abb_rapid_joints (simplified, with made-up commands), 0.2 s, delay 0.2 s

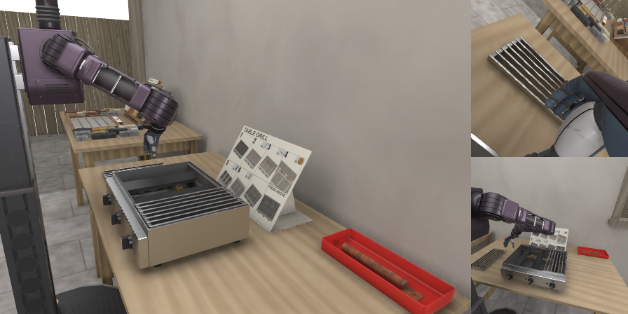R joints 58 43 -91 117 72 -46 -23, 342 -16 151, -1 -1 -100, -5 100 -1, 56, tips 13 5 104, 18 74 106, 4 74 105, -10 74 103, -23 76 91. Torso joints 811. Base. Camera 2 -1234 537, 49 82 -31, 86 -51 3
MoveAbsJ [58.0,43.0,-91.1,116.7,72.3,-46.4,-22.6], v10, fine, tool0;
g_MoveTo 56.2;
Set_thumb [12.6,5.0,104.4];
Set_index [17.8,73.8,105.5];
Set_middle [3.5,73.9,105.3];
Set_ring [-10.5,74.4,102.6];
Set_little [-23.3,76.1,91.4];
Set_torso [810.7];
Set_base [0.0,0.0,0.0];

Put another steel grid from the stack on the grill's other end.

MoveAbsJ [55.0,23.7,-90.8,106.3,62.0,-49.2,-11.2], v400, fine, tool0;
Set_thumb [12.7,5.2,104.4];
Set_index [17.8,73.6,105.5];
Set_middle [3.5,74.3,105.4];
Set_ring [-10.4,74.2,102.6];
Set_little [-23.3,75.7,91.4];
